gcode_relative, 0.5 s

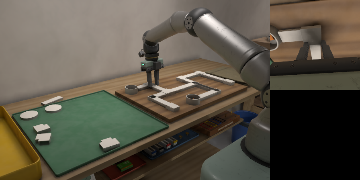R 690 -166 48, -14 0 -99, 0 -100 0, 34. Camera -166 642 477, 72 -58 -37, -63 -78 1

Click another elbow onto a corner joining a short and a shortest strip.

G91 G1 X1.0 Y-0.3 Z12.8 A0.0 B0.0 C0.0 S49.1
